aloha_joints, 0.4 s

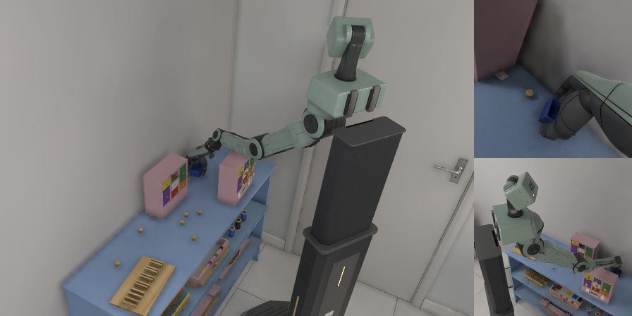R joints -4 41 33 30 -48 -54, 768 144 30, 0 0 -100, 74 68 0, 43, tips 19 14 149, 19 99 150, 8 52 89, -13 48 80. Torso joints 756. Base. Camera -850 931 1375, 69 -44 -57, -49 -87 8
[-0.076, 0.712, 0.583, 0.528, -0.833, -0.936, 0.37, 0.019, 0.014, 0.149, 0.019, 0.099, 0.150, 0.008, 0.052, 0.089, -0.013, 0.048, 0.080, 0.756, 0.000, 0.000, 0.000]

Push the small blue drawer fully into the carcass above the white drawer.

[-0.076, 0.713, 0.583, 0.528, -0.833, -0.936, 0.24, 0.019, 0.025, 0.149, 0.019, 0.087, 0.150, 0.008, 0.052, 0.089, -0.013, 0.048, 0.080, 0.756, 0.000, 0.000, 0.000]
